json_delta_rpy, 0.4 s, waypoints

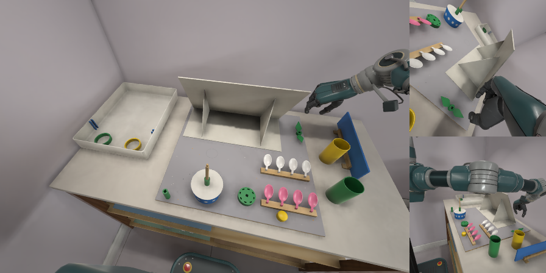R 667 -294 156, 27 -2 -96, -7 100 -4, 21, tips 15 21 125, 15 72 126, 6 43 74, -10 40 66, -21 39 60. Base. Camera 129 11 581, 62 13 -78, 21 -98 0

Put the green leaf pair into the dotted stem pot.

{"arm": {"position": {"x": 11.1, "y": 2.4, "z": -34.4}, "rotation": {"roll": 3.3, "pitch": -1.5, "yaw": -16.4}, "grip": 0.23, "thumb": {"thumb_x": 0.0, "thumb_y": -0.3, "thumb_z": 0.0}, "index": {"index_x": -0.8, "index_y": 0.6, "index_z": 0.4}, "middle": {"middle_x": -0.1, "middle_y": 0.0, "middle_z": 0.1}, "ring": {"ring_x": -0.1, "ring_y": 0.0, "ring_z": 0.1}, "little": {"little_x": 0.2, "little_y": 0.0, "little_z": 0.1}}, "base": {"forward": -0.1, "left": 0.0, "turn_left": 0.0}}
